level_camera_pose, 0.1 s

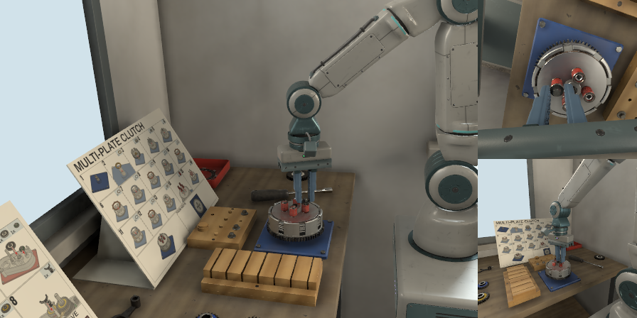R 123 472 992, 1 100 0, -99 1 -11, 18. Base. Camera 1402, -2 35 94, 100 6 0
R531618498501600500401501489018 B500500500

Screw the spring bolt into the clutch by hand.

R531618498501600500418500442018
